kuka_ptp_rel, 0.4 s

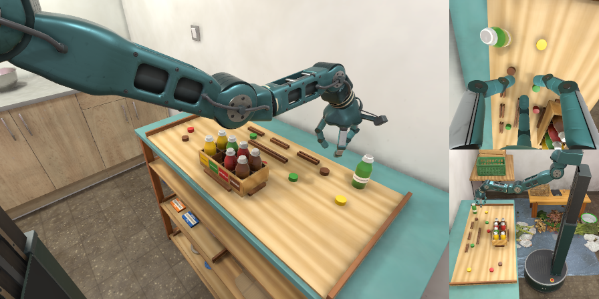R joints -2 53 44 -7 -52 -167, 721 25 168, 9 1 -100, -99 14 -9, 38, tips 0 -27 152, 24 14 152, -24 14 152. Torso joints 837. Base. Camera 177 -359 577, 35 75 -57, 89 -45 -4

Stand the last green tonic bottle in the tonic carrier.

PTP_REL {A1 -0.19, A2 -3.36, A3 8.24, A4 0.19, A5 -4.41, A6 -0.49}
GRIP(38.3)
SET_base({forward 77.9, left -1.9, turn_left -2.96})
